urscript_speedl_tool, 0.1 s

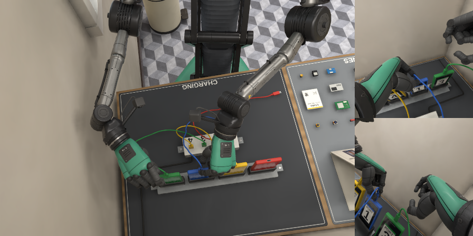R -119 770 122, 48 78 -41, 39 -61 -69, 13, tips 18 27 107, 17 66 108, 6 43 74, -10 40 66, -22 39 59. L -12 837 157, -47 87 -12, -19 4 98, 0, tips 18 -38 124, 17 -54 126, 6 -45 63, -10 -43 56, -22 -41 51. Base. Camera 1021, -9 93 35, 100 10 0

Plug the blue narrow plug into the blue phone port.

speedl(in_tool([0.000, 0.000, 0.000, 0.00, 0.00, 0.00]), a=5) # right
rq_move(222) # right
set_thumb([0.000, 0.000, 0.000]) # right
set_index([0.000, 0.000, 0.000]) # right
set_middle([0.000, 0.000, 0.000]) # right
set_ring([0.000, 0.000, 0.000]) # right
set_little([0.000, 0.000, 0.000]) # right
speedl(in_tool([0.010, -0.003, -0.014, 0.00, 0.00, 0.00]), a=5) # left
rq_move(255) # left
set_thumb([0.000, 0.000, 0.000]) # left
set_index([0.000, 0.000, 0.000]) # left
set_middle([0.000, 0.000, 0.000]) # left
set_ring([0.000, 0.000, 0.000]) # left
set_little([0.000, 0.000, 0.000]) # left
set_base([0.000, 0.000, 0.00])
